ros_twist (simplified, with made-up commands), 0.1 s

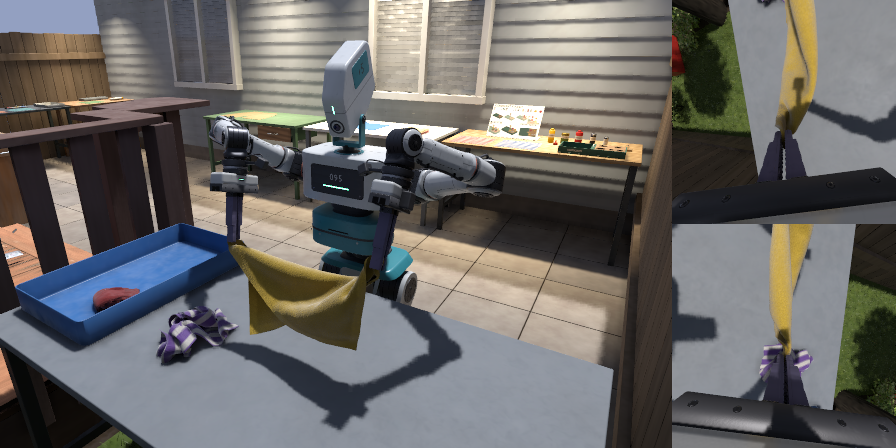R 564 -48 276, 29 15 -94, 96 -2 30, 3. L 571 386 319, 43 2 -90, -90 -4 -43, 5. Base. Camera 1315 779 739, -77 -52 -37, -55 83 -1

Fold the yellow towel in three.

right_twist: {linear: {x: 0.096, y: -0.132, z: 0.113}, angular: {x: 0.08, y: -0.25, z: -0.01}}
right_gripper: {position: 0.000}
left_twist: {linear: {x: 0.079, y: 0.037, z: -0.018}, angular: {x: 0.10, y: 0.04, z: -0.08}}
left_gripper: {position: 0.000}
cmd_vel: {linear: {x: 0.000, y: 0.000}, angular: {z: 0.00}}
